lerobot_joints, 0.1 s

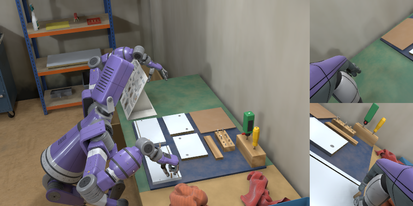R joints 145 109 -81 130 86 -75 24, 401 -406 895, 5 0 -100, 100 -3 5, 8, tips 14 30 125, 15 62 125, 7 44 65, -10 41 59. L joints 35 114 26 105 105 -70 25, 503 364 1013, 0 0 -100, -100 1 0, 96, tips 15 12 123, 21 -106 124, 4 -106 125, -13 -107 122. Torso joints 221. Base. Camera 136 -1660 1999, 14 86 -49, 98 -20 -6
{"right_j1.pos": 144.6, "right_j2.pos": 109.0, "right_j3.pos": -81.0, "right_j4.pos": 130.4, "right_j5.pos": 85.8, "right_j6.pos": -75.1, "right_j7.pos": 24.3, "right_grip.pos": 8, "right_thumb_x.pos": 14.3, "right_thumb_y.pos": 30.3, "right_thumb_z.pos": 124.5, "right_index_x.pos": 15.3, "right_index_y.pos": 61.8, "right_index_z.pos": 125.4, "right_middle_x.pos": 6.7, "right_middle_y.pos": 43.9, "right_middle_z.pos": 65.1, "right_ring_x.pos": -9.8, "right_ring_y.pos": 40.8, "right_ring_z.pos": 59.2, "left_j1.pos": 35.5, "left_j2.pos": 114.2, "left_j3.pos": 26.1, "left_j4.pos": 104.6, "left_j5.pos": 104.9, "left_j6.pos": -70.0, "left_j7.pos": 24.9, "left_grip.pos": 100, "left_thumb_x.pos": 15.0, "left_thumb_y.pos": 12.0, "left_thumb_z.pos": 123.1, "left_index_x.pos": 21.1, "left_index_y.pos": -105.7, "left_index_z.pos": 124.2, "left_middle_x.pos": 4.0, "left_middle_y.pos": -106.2, "left_middle_z.pos": 125.3, "left_ring_x.pos": -12.6, "left_ring_y.pos": -106.9, "left_ring_z.pos": 121.5, "t1.pos": 221.0, "forward.pos": 0.0, "left.pos": 0.0, "turn_left.pos": 0.0}

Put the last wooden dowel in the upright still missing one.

{"right_j1.pos": 144.6, "right_j2.pos": 108.9, "right_j3.pos": -80.8, "right_j4.pos": 130.4, "right_j5.pos": 85.9, "right_j6.pos": -75.3, "right_j7.pos": 24.3, "right_grip.pos": 9, "right_thumb_x.pos": 14.5, "right_thumb_y.pos": 29.5, "right_thumb_z.pos": 124.5, "right_index_x.pos": 15.2, "right_index_y.pos": 62.7, "right_index_z.pos": 125.5, "right_middle_x.pos": 6.7, "right_middle_y.pos": 44.0, "right_middle_z.pos": 68.7, "right_ring_x.pos": -9.8, "right_ring_y.pos": 40.2, "right_ring_z.pos": 64.7, "left_j1.pos": 35.5, "left_j2.pos": 114.2, "left_j3.pos": 26.1, "left_j4.pos": 104.6, "left_j5.pos": 104.9, "left_j6.pos": -70.0, "left_j7.pos": 24.9, "left_grip.pos": 100, "left_thumb_x.pos": 15.0, "left_thumb_y.pos": 12.0, "left_thumb_z.pos": 123.1, "left_index_x.pos": 21.1, "left_index_y.pos": -105.7, "left_index_z.pos": 124.2, "left_middle_x.pos": 4.0, "left_middle_y.pos": -106.2, "left_middle_z.pos": 125.3, "left_ring_x.pos": -12.6, "left_ring_y.pos": -106.9, "left_ring_z.pos": 121.5, "t1.pos": 221.0, "forward.pos": 0.0, "left.pos": -0.1, "turn_left.pos": 0.0}
